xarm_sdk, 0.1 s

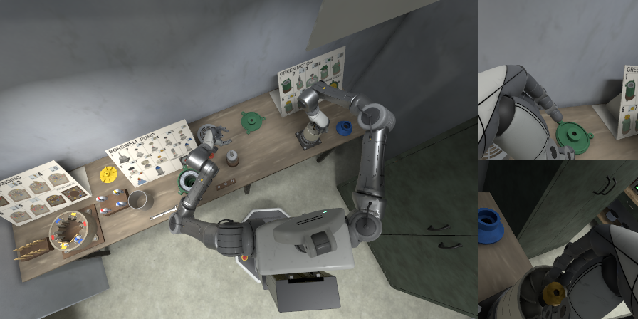R 615 -237 181, 0 0 -100, -63 -77 -1, 34, tips 14 25 134, 26 76 136, 6 76 135, -11 44 71. L 553 239 289, 19 -75 -64, -97 -25 0, 21, tips 14 -25 134, 17 -77 135, 7 -47 80, -11 -44 71. Base. Camera 97 202 1436, 28 -1 -96, -7 -100 -1
right.set_servo_cartesian([615.3, -237.4, 180.6, -179.7, -0.1, -39.3])
right.set_gripper_position(281)
right.move_thumb(14.5, 25.5, 133.9)
right.move_index(25.7, 75.7, 135.6)
right.move_middle(6.3, 76.1, 135.4)
right.move_ring(-10.6, 43.8, 71.0)
left.set_servo_cartesian([553.0, 239.4, 289.3, 179.8, -50.4, -75.1])
left.set_gripper_position(170)
left.move_thumb(14.4, -25.0, 133.7)
left.move_index(16.7, -76.8, 135.4)
left.move_middle(7.0, -47.1, 79.6)
left.move_ring(-11.0, -43.6, 71.4)
base.move(0.0, 0.0, 0.0)

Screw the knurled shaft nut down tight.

right.set_servo_cartesian([616.4, -236.6, 180.9, -180.2, -0.3, -25.8])
right.set_gripper_position(282)
right.move_thumb(14.5, 25.0, 133.9)
right.move_middle(6.4, 76.0, 135.5)
right.move_ring(-10.7, 43.8, 71.1)
left.set_servo_cartesian([553.1, 239.0, 289.2, 179.8, -50.4, -75.1])
left.set_gripper_position(169)
left.move_thumb(14.6, -25.0, 133.8)
left.move_index(16.7, -76.2, 135.4)
left.move_middle(7.0, -47.2, 79.8)
left.move_ring(-11.0, -43.5, 71.0)
base.move(0.1, 0.1, 0.0)
